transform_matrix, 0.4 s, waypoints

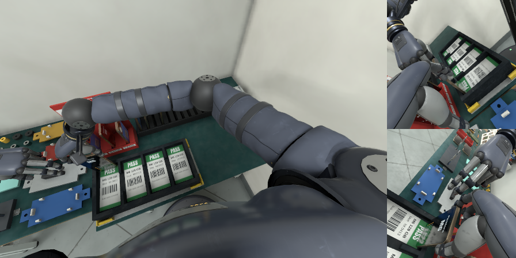R 387 276 205, 5 0 -100, -1 100 0, 49, tips 15 3 125, 15 90 126, 6 45 63, -10 42 56, -22 42 51. L 366 400 211, 1 -18 -98, 12 98 -17, 90, tips 15 6 124, 24 -100 125, 6 -99 125, -10 -40 66, -22 -39 60. Base. Camera 116 -19 674, 50 -15 -85, -29 -96 0
right matrix: -0.999 -0.013 0.047 0.387 -0.013 1.000 0.000 0.276 -0.047 0.000 -0.999 0.205; gripper: 0.049; thumb: 0.015 0.003 0.125; index: 0.015 0.090 0.126; middle: 0.006 0.045 0.063; ring: -0.010 0.042 0.056; little: -0.022 0.042 0.051
left matrix: -0.993 0.119 0.010 0.366 0.116 0.977 -0.177 0.400 -0.031 -0.174 -0.984 0.211; gripper: 0.090; thumb: 0.015 0.006 0.124; index: 0.024 -0.100 0.125; middle: 0.006 -0.099 0.125; ring: -0.010 -0.040 0.066; little: -0.022 -0.039 0.060
base: 0.000 0.000 0.000

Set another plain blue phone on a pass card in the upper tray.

right matrix: -0.999 -0.013 0.046 0.297 -0.013 1.000 -0.004 0.272 -0.046 -0.005 -0.999 0.171; gripper: 0.034; thumb: 0.015 0.025 0.124; index: 0.016 0.069 0.125; ring: -0.011 0.043 0.055
left matrix: -0.993 0.119 0.011 0.366 0.116 0.978 -0.176 0.400 -0.032 -0.174 -0.984 0.211; index: 0.024 -0.099 0.125; little: -0.021 -0.039 0.060
